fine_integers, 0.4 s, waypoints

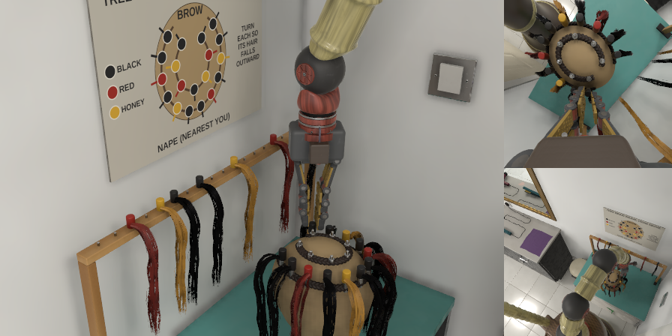R 586 37 990, 0 0 -100, 68 73 0, 12. Base. Camera 15 746 1543, 64 -62 -45, -70 -72 0
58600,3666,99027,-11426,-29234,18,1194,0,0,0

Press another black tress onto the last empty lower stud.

58609,3616,98986,-11421,-29224,26,0,2,-3,0
